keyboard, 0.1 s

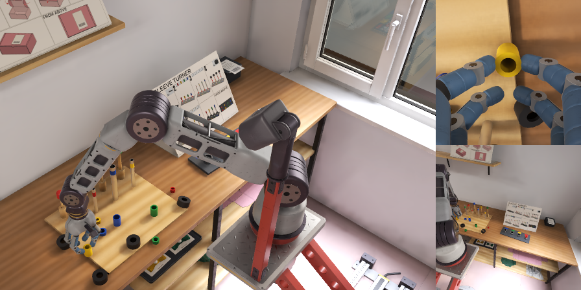R -357 1377 1064, 0 100 0, -70 0 -71, 22, tips 18 -19 146, 18 19 146, -18 13 145, -18 -13 145. Base. Camera 1425, 4 65 76, 100 -6 0

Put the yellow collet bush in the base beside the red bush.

> x16 thumb 0 1 -1 index 0 -1 -1 middle 0 -1 -2 ring 0 2 -2
